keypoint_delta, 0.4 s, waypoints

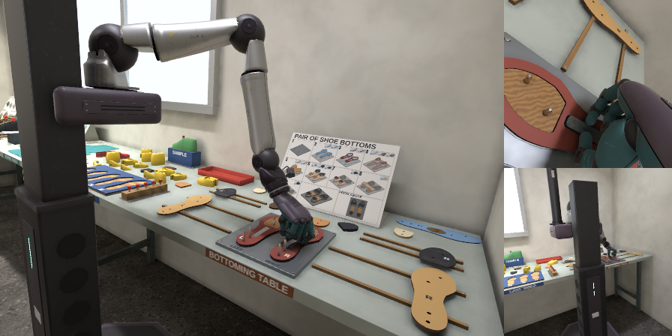R 141 362 699, -3 100 -4, 79 0 -61, 4, tips 18 32 107, 19 58 109, 7 44 64, -10 42 58, -21 41 52. Base. Camera 378, 2 23 97, 100 -7 0

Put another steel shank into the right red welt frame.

R501502501504500497496500503t501504498i501496499m500500500r499501499l500499500
